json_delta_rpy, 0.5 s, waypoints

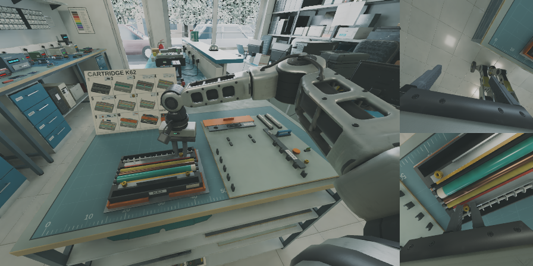R 477 -129 65, 0 0 -100, 47 88 0, 20. L 334 390 221, 0 0 -100, 0 -100 0, 110. Base. Head -25 37. Camera 119 -37 428, 72 -34 -60, -42 -91 0

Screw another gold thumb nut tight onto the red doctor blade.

{"right": {"position": {"x": -0.2, "y": 0.5, "z": -0.7}, "rotation": {"roll": 0.0, "pitch": 0.1, "yaw": 62.1}}, "left": {"position": {"x": -0.1, "y": 0.1, "z": -0.6}}}
